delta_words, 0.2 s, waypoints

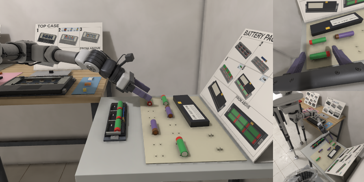R 34 301 767, 82 58 2, 3 0 -100, 78. Camera 340, -1 35 93, 100 2 0

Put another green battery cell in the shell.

R right 1 down 9 close 19
